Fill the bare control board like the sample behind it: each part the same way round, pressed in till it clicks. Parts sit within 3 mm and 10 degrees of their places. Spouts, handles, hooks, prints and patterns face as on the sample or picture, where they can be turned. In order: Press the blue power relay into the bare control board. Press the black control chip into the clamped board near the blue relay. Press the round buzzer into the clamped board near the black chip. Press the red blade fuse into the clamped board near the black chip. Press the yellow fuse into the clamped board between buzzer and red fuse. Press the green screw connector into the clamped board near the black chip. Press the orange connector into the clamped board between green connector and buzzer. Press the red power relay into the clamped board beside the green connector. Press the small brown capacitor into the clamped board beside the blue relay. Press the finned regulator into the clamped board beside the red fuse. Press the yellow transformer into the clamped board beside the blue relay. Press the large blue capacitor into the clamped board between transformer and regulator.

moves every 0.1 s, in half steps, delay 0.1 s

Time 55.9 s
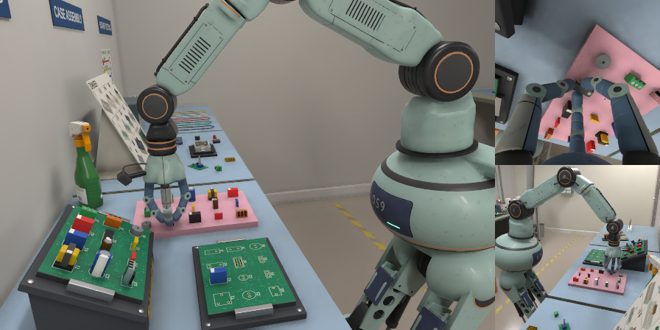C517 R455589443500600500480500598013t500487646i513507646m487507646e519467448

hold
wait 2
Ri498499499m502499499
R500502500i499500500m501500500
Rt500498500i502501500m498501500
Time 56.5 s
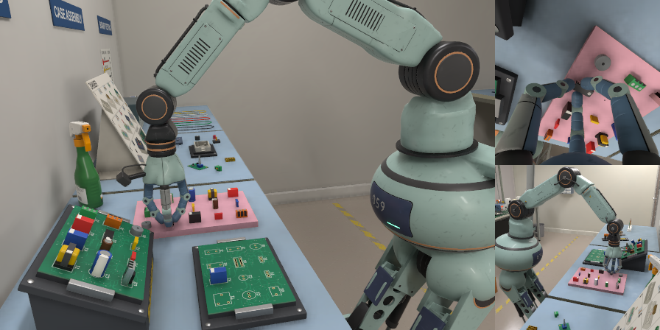C517 R455589442500600500480500598013t500487646i513507646m487507646e519468448

Rt500497500
hold
Rt500498500
Rt500498501i501501501m499501501
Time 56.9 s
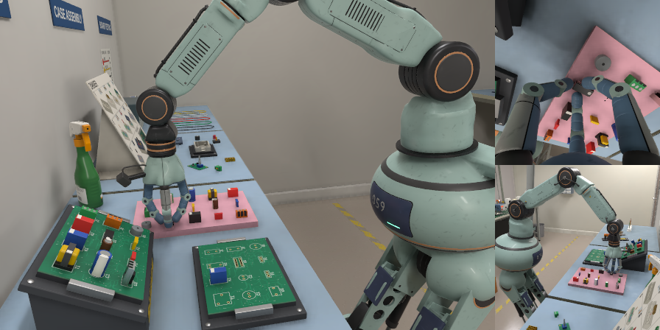C517 R455590442500600500480500598018t500483646i515508646m485508646e519468448

Rt500498501
R500502500i501502501m499502501
Rt500499500m499501500
Rt500499500
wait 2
Rt500504500i496497500m504498500
hold
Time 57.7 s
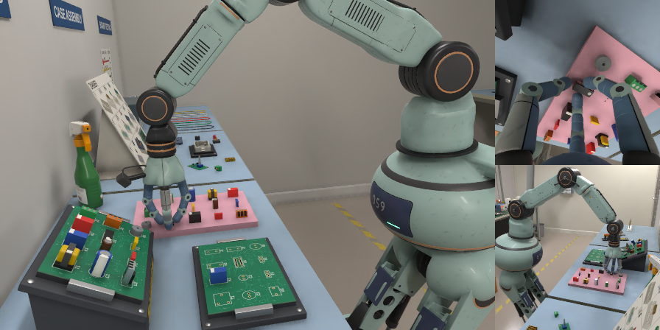C517 R455590442500600500480500598021t500481646i516509647m484509646e519468448

Rt500505500i495497500m504498500
Rt500505500i497499500m502499500
Rt500504500i499500499m500501500
Rt500501499i495498498m504498498
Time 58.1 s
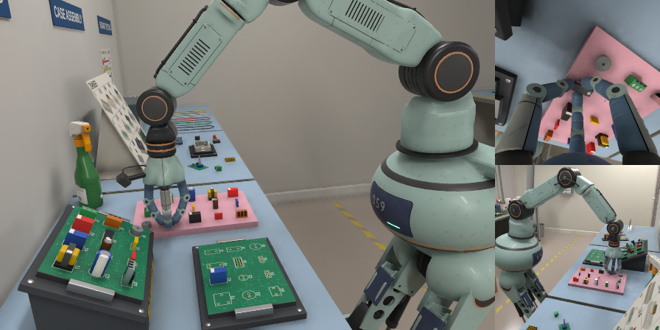C517 R455590442500600500480500598014t500486647i513507648m486508647e519468448

Rt500504497i490494495m510494495
Rt500508495i485491492m515491492
R500496500t500510495i485492491m515492492
R500492500m514494492
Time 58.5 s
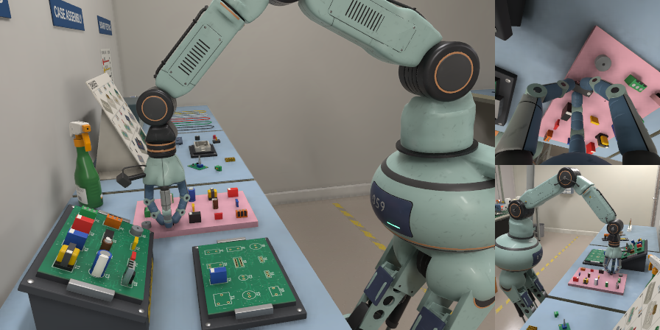C517 R455590442500600500480500598011t500487646i512506647m487506646e519468448

R503484499500494500500
R504478498500484500500i486494492
R505468496502472501500
R508460491502460501500
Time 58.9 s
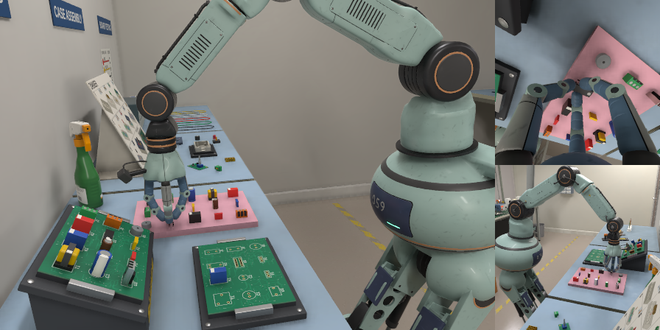C517 R455587442500600500475500597010t500488646i512505646m487506646e520466448

R515458486501446498500
R521458480501434498500
R526462476501430498500
R530468471501430498500
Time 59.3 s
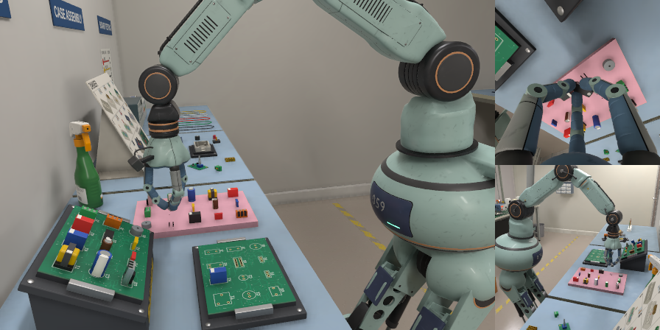C517 R458578439500600501439499579010t500488646i512506646m487506646e525459446

R532474468501428498500
R533478466501426498500
R536484465501428498500
R537488464501428498500
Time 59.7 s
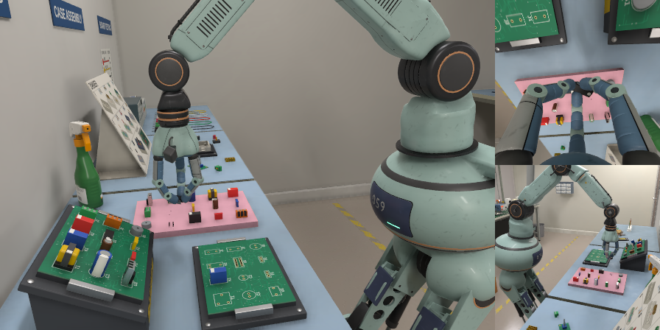C517 R465572432500600502407499536010t500488646i512506646m487506646e530452443

R537492464501428498500
R537496464501428498500
R537500464501428498500
R537502464499428497500m515495492
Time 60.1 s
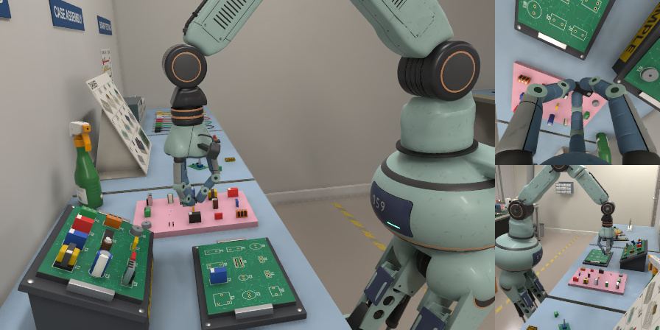C517 R473570425500600503402500483010t500488646i512506646m487506646e535448440

R537504464499428497500
R537508464501428498500
R536512465501430498500
R536516465501428498500
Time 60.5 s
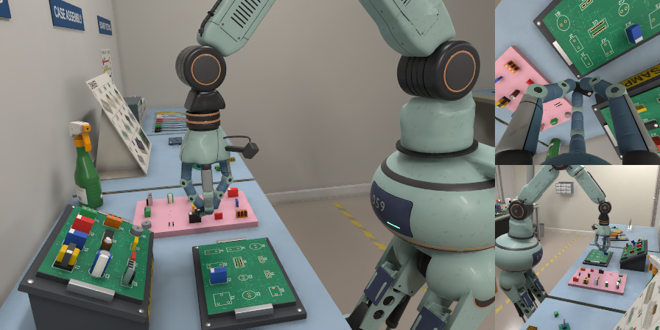C517 R481571417499600503425502434010t500488646i512506646m488507646e539446436

R536520465502428497500
R532524468502428497500
R529530470501432498500t500508496i485494492
R527534474501436498500
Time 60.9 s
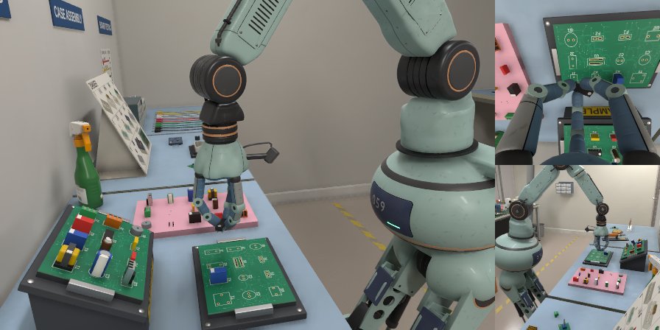C517 R489575409500600504470504405010t500488645i512506646m488507646e540446431

R520534482501446498500
R514532487499456497500
R507526495499470497500
R501520498500484500500
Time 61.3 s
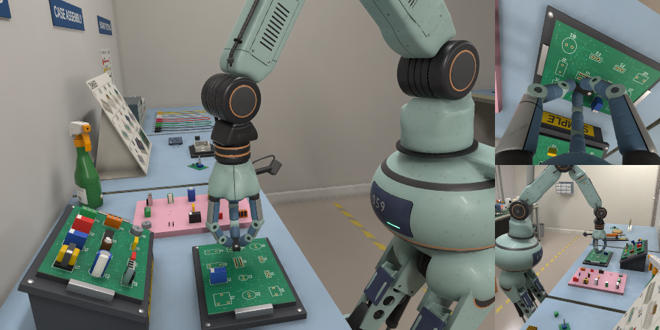C517 R493582405500600504512504401010t500488646i512506646m488507646e539449427

R501512498
R501504498500498500500
R500500500i484495492
hold
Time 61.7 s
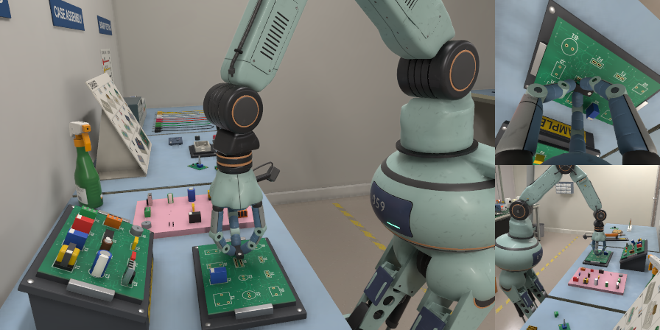C517 R494585404500600504520504402010t500488646i512506646m488507646e538451426

hold
R501500503497502498500t500512493i479491487m520491488
R501500503491502495500t500514492i477490485m522490486
R499502502491502495500
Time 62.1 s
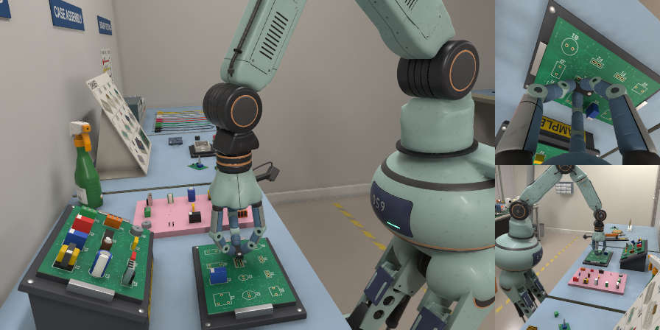C517 R494585404500600503519503402010t500489645i512506647m488507646e537451427

R499506502494500499500
R500508500496500500500
R500510500498500499500
R500512500m523490486
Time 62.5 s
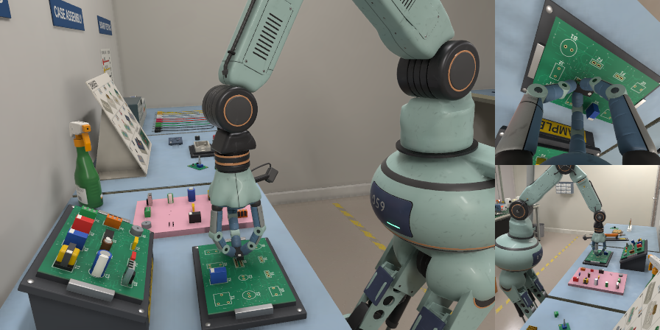C517 R494586405502600498519498402009t500489645i511506646m488507646e536451428

R500512500
R500512500
R502516501
R502518501
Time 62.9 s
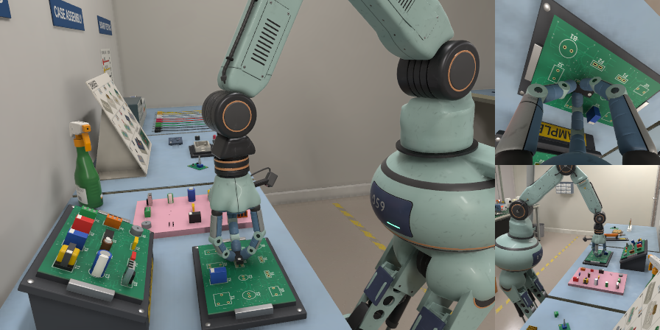C517 R494589405503600498519498402009t500489645i511506646m488507646e535453428

R501516498
R501508498i479488486m520489487
R503502499
R502500501
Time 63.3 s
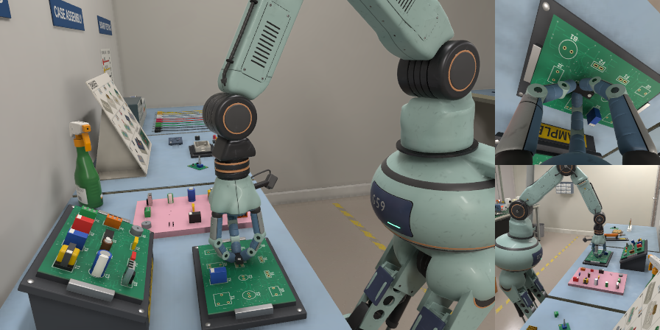C517 R494589405502600498519497402009t500489645i511505646m488506645e535454428

hold
hold
Rt500507496i489494494m511495494
Rt500499500i499500500m501500500
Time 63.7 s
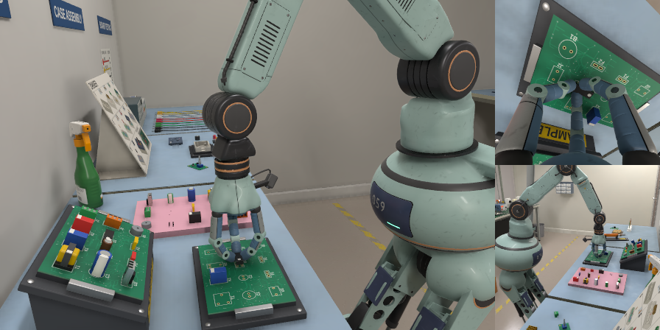C517 R494589405502600498519497402009t500489645i511505646m488506645e535453428

Rt500498500i502501500m498501500
R500500500t500496500i503502500m497502500
hold
Ri502501500
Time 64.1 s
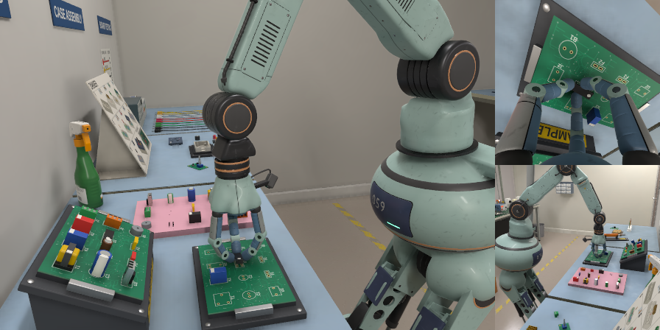C517 R494589405503600498519498402014t500486645i513506646m485507646e535453428

Ri502501500
Rt500498500i502502500m500501500
Rt500498501m500501501
R500498500t500498501m499501501
R500492500502500501500t500498501
R500480500504498505500m500501500
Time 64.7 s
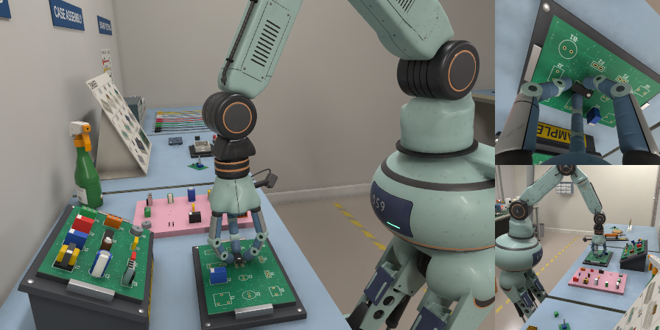C517 R494589405503600498519498402021t500482646i516509646m483509647e535453428

R502478497504498505500m500501500
R502482492
R501490494
hold
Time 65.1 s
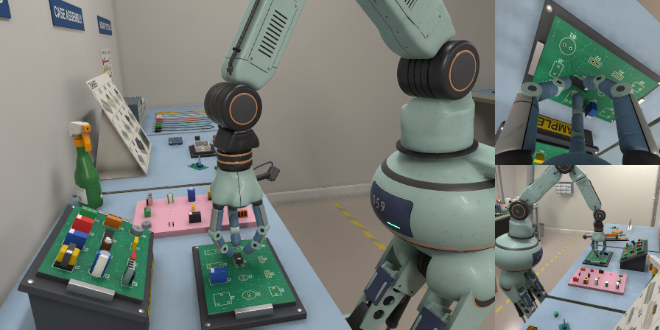C517 R494585404500600500520500402022t500481646i516509646m483510647e538450427

Ri501501501
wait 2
R502500492t500505500i495498500m504497500
R501500487i495497500
R502500489t500505500i495497500m504497500
